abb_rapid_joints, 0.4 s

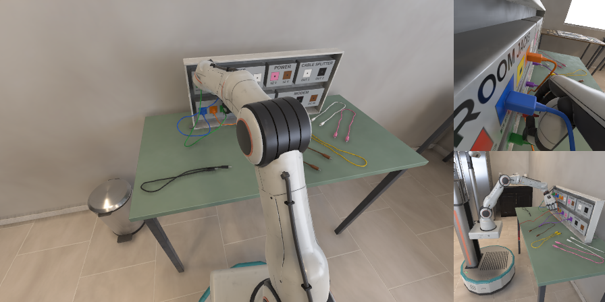R joints -14 29 75 -66 80 105, 784 30 91, 42 5 -90, 0 -100 -5, 0, tips 20 52 154, 26 80 157, 9 64 88, -14 62 79, -32 60 72. Torso joints 313. Base. Camera 23 149 583, 71 -7 -70, -10 -100 0
MoveAbsJ [-14.3,29.3,75.4,-65.7,80.3,104.6], vmax, fine, tool0;
g_MoveTo 0.0;
Set_thumb [20.2,51.8,153.7];
Set_index [26.0,80.4,157.4];
Set_middle [9.2,64.1,87.9];
Set_ring [-14.5,62.0,78.7];
Set_little [-31.9,59.8,71.5];
Set_torso [312.5];
Set_base [0.0,0.0,0.0];

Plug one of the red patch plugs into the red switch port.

MoveAbsJ [-14.3,28.8,75.8,-65.9,80.8,104.6], vmax, fine, tool0;
Set_thumb [28.8,83.4,135.2];
Set_index [33.2,48.5,134.9];
Set_middle [9.2,64.1,88.3];
Set_ring [-14.5,61.1,78.6];
Set_little [-31.1,59.3,71.9];
Set_base [0.1,0.0,0.0];
